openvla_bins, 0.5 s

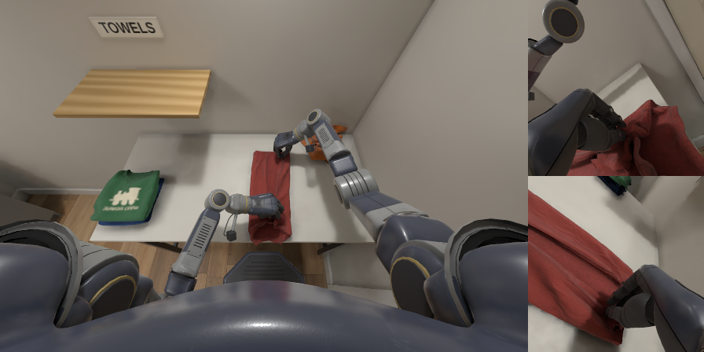R 80 -95 822, -3 50 87, -100 -8 0, 0, tips 16 40 125, 20 53 126, 4 49 126, -13 47 121, -28 49 109. L 47 148 663, 43 42 80, -90 28 33, 0, tips 15 -41 125, 23 -53 126, 5 -53 126, -13 -47 122, -27 -48 109. Base. Head 0 60. Camera 695, 0 -50 -87

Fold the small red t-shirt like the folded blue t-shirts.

127 128 129 128 128 126 0 128 128 128 128 128 128 128 128 128 128 128 128 128 128 128 127 129 130 128 130 127 0 128 128 128 128 128 128 128 128 128 128 128 128 128 128 128 128 128 128 128 128
